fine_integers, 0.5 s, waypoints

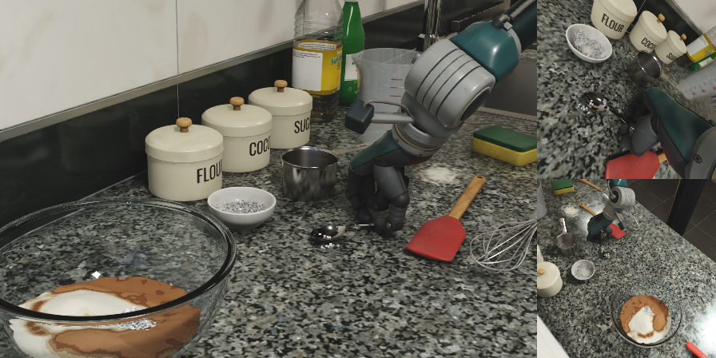R 433 -476 -1, -3 10 -99, 25 -96 -11, 5, tips 17 32 106, 18 61 108, 6 43 74, -10 41 65, -22 40 59. Camera 747 263 391, -21 -90 -38, -98 22 2
43301,-47642,-141,-30079,-3920,259,511,1748,3208,10595,1805,6117,10760,588,4322,7401,-1017,4098,6518,-2169,3955,5897

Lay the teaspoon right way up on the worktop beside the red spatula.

43352,-47723,-170,-32059,-4186,-102,528,1752,3199,10597,1800,6090,10746,571,4346,7438,-1017,4021,6529,-2139,3957,5855
